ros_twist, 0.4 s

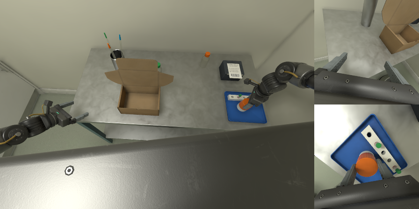R 410 -562 67, 0 0 -100, 79 -62 0, 57. L 467 377 101, 59 -57 -58, -67 -74 5, 110. Base. Camera 111 -7 818, 42 -5 -91, -11 -99 0

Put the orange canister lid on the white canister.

right_twist: {linear: {x: -0.001, y: -0.002, z: -0.008}, angular: {x: 0.00, y: 0.01, z: -1.74}}
right_gripper: {position: 0.048}
left_twist: {linear: {x: 0.000, y: 0.000, z: 0.000}, angular: {x: 0.00, y: 0.00, z: 0.00}}
left_gripper: {position: 0.110}
cmd_vel: {linear: {x: 0.000, y: 0.000}, angular: {z: 0.000}}
